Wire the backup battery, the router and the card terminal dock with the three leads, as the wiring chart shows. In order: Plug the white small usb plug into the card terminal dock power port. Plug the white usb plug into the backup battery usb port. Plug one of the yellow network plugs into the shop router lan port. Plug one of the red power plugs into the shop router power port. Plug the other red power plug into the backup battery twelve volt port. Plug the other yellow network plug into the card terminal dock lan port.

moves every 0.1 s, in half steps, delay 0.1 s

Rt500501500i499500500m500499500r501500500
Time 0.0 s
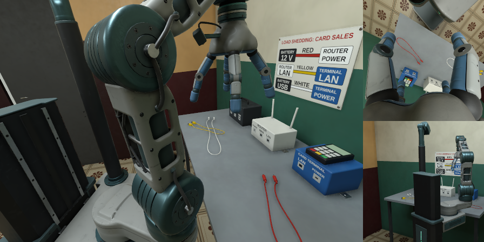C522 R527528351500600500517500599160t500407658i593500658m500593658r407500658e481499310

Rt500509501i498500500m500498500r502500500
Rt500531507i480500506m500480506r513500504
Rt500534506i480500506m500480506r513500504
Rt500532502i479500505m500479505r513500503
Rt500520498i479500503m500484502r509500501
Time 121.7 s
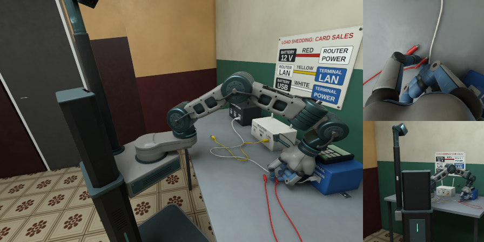C522 R582622372468592521593535487004t500477658i478500596m500500650r516500628e545532389

R500494500
R500492500
R500488500
R500484500
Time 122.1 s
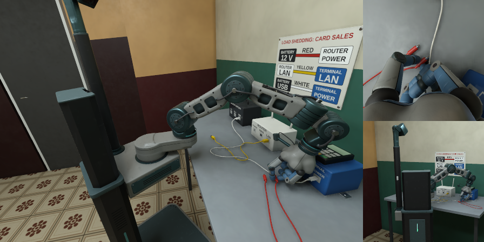C522 R582621372468592521593536487004t500477658i478500596m500500650r516500628e544532389

R500476500
R500470500
R500468500
R500472500
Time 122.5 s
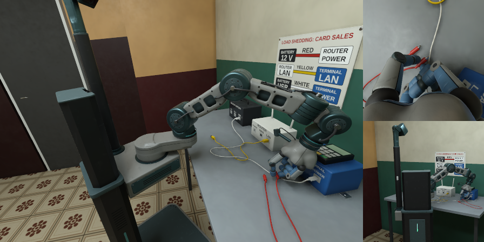C522 R582616372468592521593535487004t500477658i478500596m500500650r516500628e543530389

R500484500
hold
hold
R495488513500506498500
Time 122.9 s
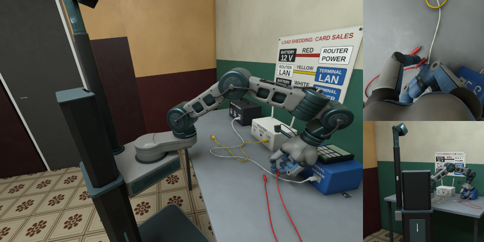C522 R582613372468592521593535487004t500477658i478500596m500500650r516500628e542529389

R493470529498512496500
R489448549495518492500
R487436564495524488500
R483428570495526488500
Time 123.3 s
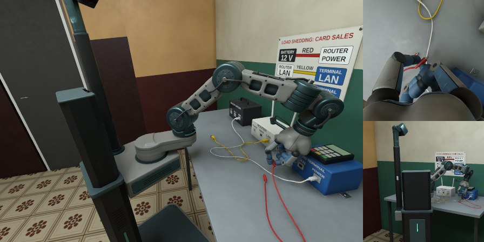C522 R581605379474594521592531477004t500477658i478500596m500500650r516500628e538523393

R484424572495528488500
R484426574495528488500
R482428574495528488500
R484442578495528488500
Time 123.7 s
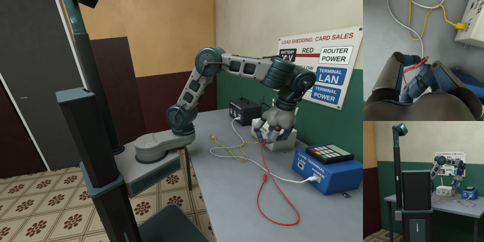C522 R578589394487597520588521457004t500477658i478500596m500500650r516500628e525510405

R486458580493530489500
R487476584493530489500
R485490588493532487500
R487498588493532487500
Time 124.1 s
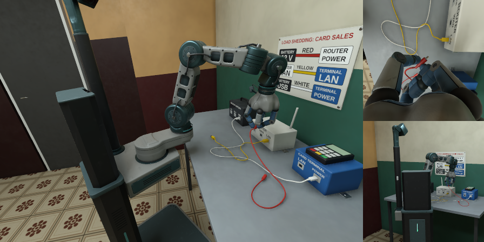C522 R575582411500599516578510438004t500477658i478500596m500500650r516500628e511503420

R489500588493532487500
R495502585491530487500
R503504582491530487500
R520510578493526487500
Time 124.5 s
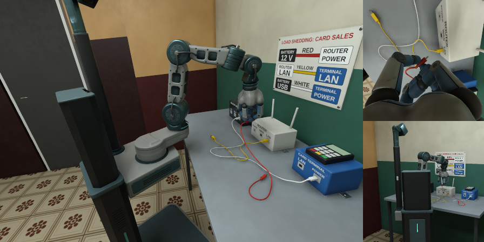C522 R574582429513599509562499422004t500477658i478500596m500500650r516500628e498500434

R538516572493524489500
R548518569493522491500
R552518571493522491500
R552520571493522489500
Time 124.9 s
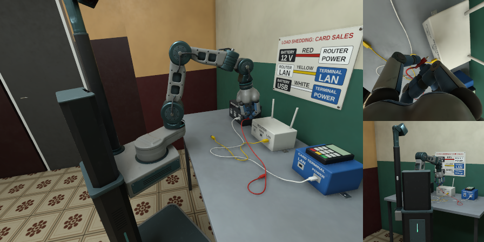C522 R582585445521598501547491412004t500477658i478500596m500500650r516500628e498501442

R552522569495522488500
R554520569495522488500
R551520567493520489500
R542516558493518491500
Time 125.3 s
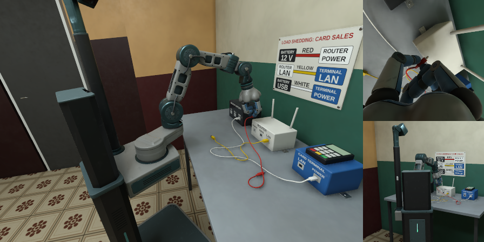C522 R593590459527596493531485406004t500477658i478500596m500501650r516500628e506505450

R531512543495514492500
R518506522
hold
R502500502500500498500
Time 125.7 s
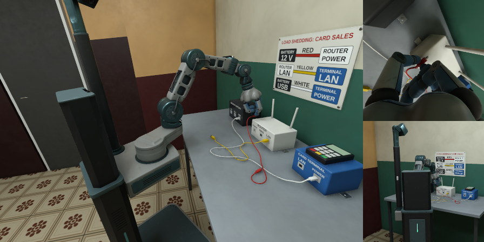C522 R599592466530595488522481404004t500477658i478500596m500501650r516500628e512510457

R500500500
hold
R500502500
R500508500
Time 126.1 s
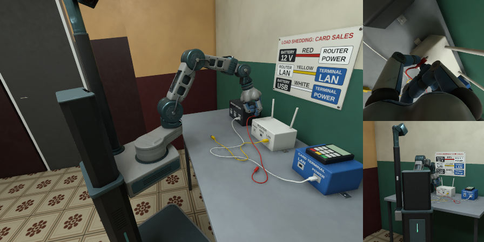C522 R599592466531594488522480404004t500477658i478500596m500501650r516500628e512510458

R500512500
R500516500500500498500
R500516500502498498500
R498514500502496496500
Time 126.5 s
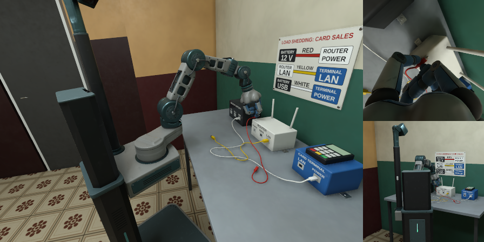C522 R599595466532594488522480405004t500477658i478500596m500501650r516500628e513510458

R498510496501496492500
R498510496501494488500
R498510496501492486500
R496510496502486480500
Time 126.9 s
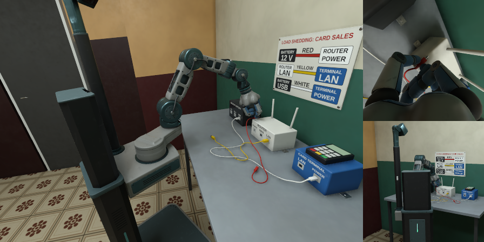C522 R599596466539592490524480405004t500478658i478500596m500501650r516500628e510509457

R496512496503484474500
R493512495503482472500t500501500
R493512495503482472500
R495512494503482472500
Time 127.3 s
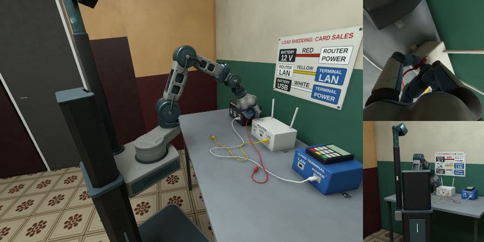C522 R599596466556583498531477408005t500477658i478500596m500501649r516500628e503505455

R494512497503482472500t500504499
R494512499501484474500t500506497
R494510499502488478500t500508496
R496510500
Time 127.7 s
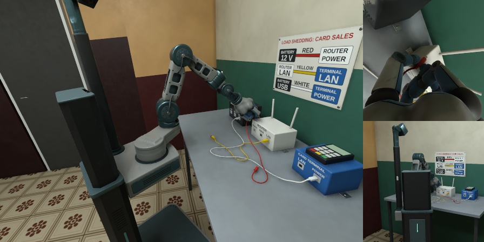C522 R599596466572569507536472411005t500476658i478500596m500500649r516500628e499504453

R498510500500496498500
R498508500
hold
Rt500501500i499500502
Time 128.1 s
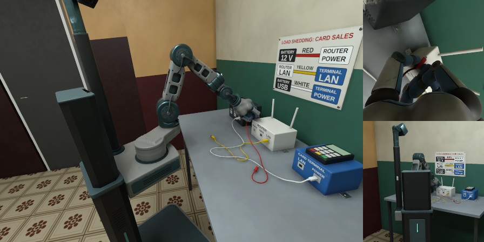C522 R599596466574567509537471412005t500477658i478500596m500501650r516500628e499503452

Rt500502500
Rt500504500
Rt500506499
Rt500508497
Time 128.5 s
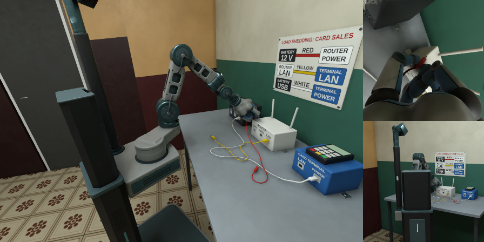C522 R599596466574567509537471412006t500476659i478500596m500501650r516500628e499503452

Rt500509496
hold
hold
Rt500517497
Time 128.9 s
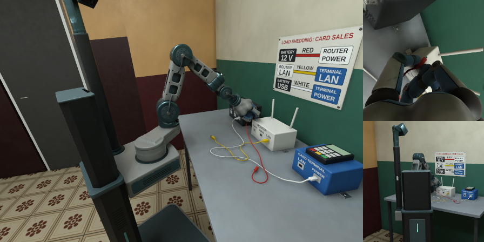C522 R598596466574567510538471412005t500478658i478500596m500502650r516500628e499503452

Rt500520494
hold
R502508496m500490494
Rt500515493m500488493
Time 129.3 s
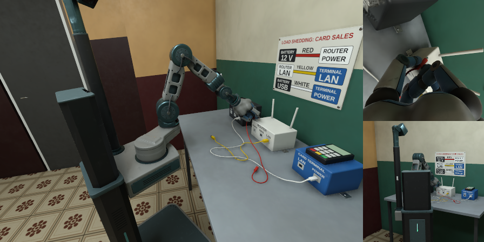C522 R598597467574567510538471412004t500482660i478500596m500505652r516500628e498503452

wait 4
R502504496
R502498498
R498490498
R490482501
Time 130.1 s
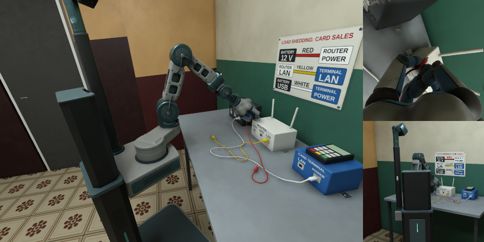C522 R598596466574567510538471412005t500482660i478500596m500505652r516500628e498503452

R474484499
R457490497
R445496492
R439500491
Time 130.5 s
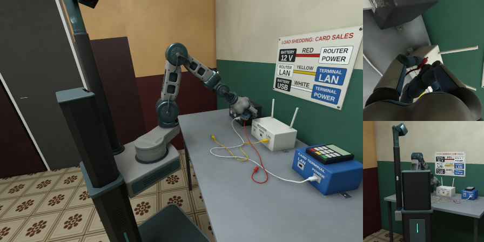C522 R593593466574567509538471412005t500482660i478500596m500505652r516500628e492501451

R447504490
R461504492e463498508
R477502496e477500509
hold
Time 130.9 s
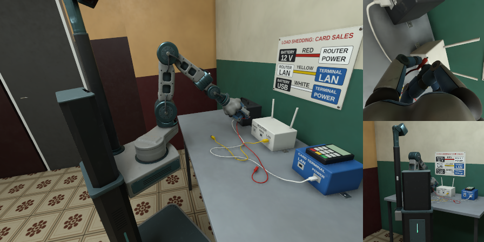C522 R582594464574567510538471412005t500482660i478500596m500505652r516500628e483500452

hold
R504502498
hold
R500500498t500526487
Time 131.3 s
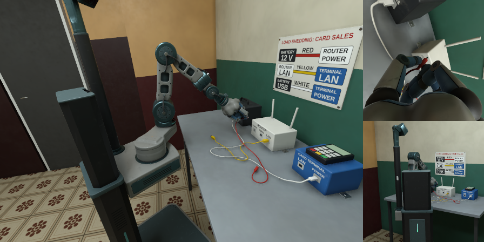C522 R581594464574567509538471412005t500482660i478500596m500505652r516500628e481500452

Rt500527486
hold
Rt500522487m500481488
Rt500519489m500477486
